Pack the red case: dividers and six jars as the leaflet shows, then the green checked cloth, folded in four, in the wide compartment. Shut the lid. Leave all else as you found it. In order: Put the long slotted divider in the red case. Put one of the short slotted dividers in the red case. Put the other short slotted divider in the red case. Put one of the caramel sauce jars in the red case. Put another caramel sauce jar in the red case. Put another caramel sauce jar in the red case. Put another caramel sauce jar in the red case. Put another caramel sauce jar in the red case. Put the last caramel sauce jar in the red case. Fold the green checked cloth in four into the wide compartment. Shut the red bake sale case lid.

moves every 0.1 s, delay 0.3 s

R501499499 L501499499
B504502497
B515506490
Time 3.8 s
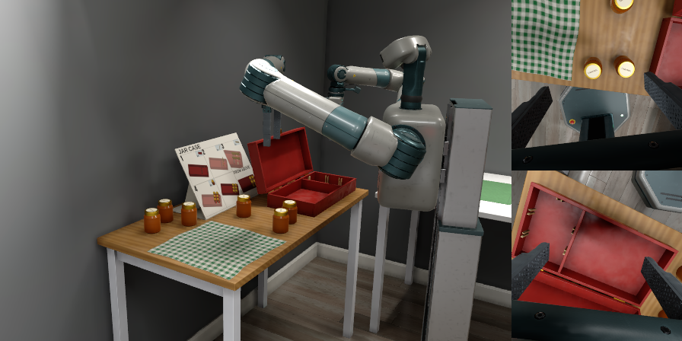C516 R585606768500600500471500404128e668550785 L516594683500600500529500596128e504533599

B529511481
B541516474
B548519469
L498500498 B550520468
B546518470
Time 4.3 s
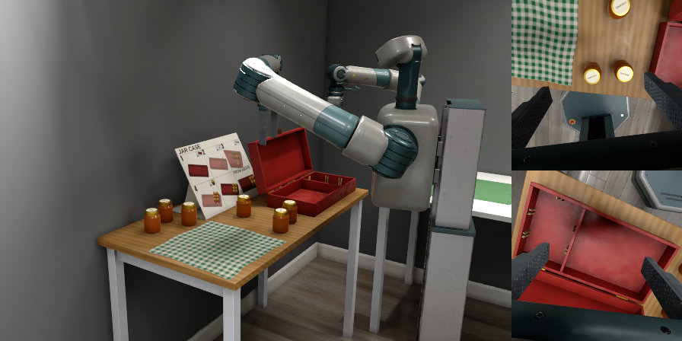C516 R583606769500600500468500405128e666550784 L510593687500600500532500595128e498533602

B537514475
B524509483
hold
hold
hold
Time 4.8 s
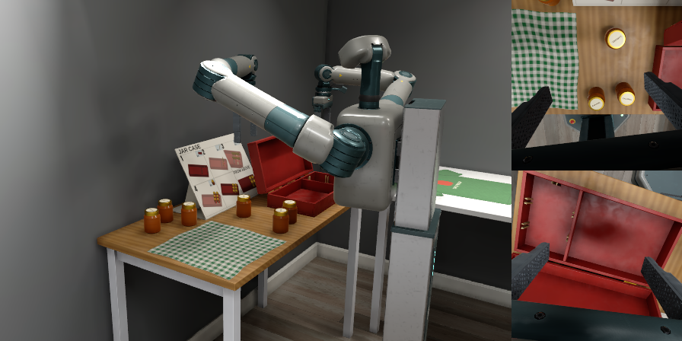C516 R572606773500600500458500409128e658550778 L491594698501600500542500591128e471533615

hold
hold
hold
hold
hold
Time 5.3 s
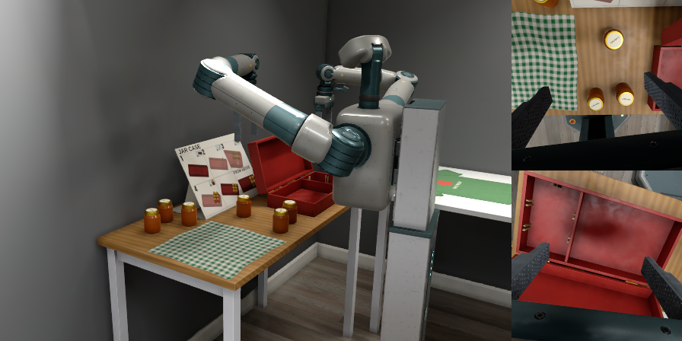C516 R573606773500600500457500410128e657550777 L492593699500600500543500590128e468533617

hold
R501497498 L501498498
R500494499e498495501 L499494499e500496502
R500487499e498489501 L499487499e500489502
R501479499e498481501 L500479499e500481502
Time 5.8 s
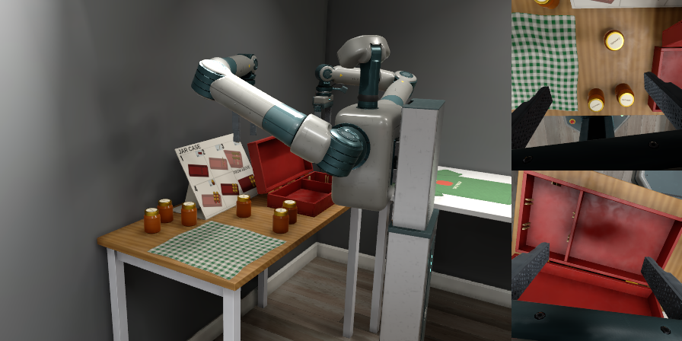C516 R573606773500600500457500410128e657550777 L491593699500600500542500591128e468533617

R501472498e498476501 L501473498e501476502
R501468498e498473501 L502468498e501473502
R501466498e498471501 L501466498e502471502
R501468499e498472501 L501468498e501472502
R501470499e498473501 L500471498e501473502
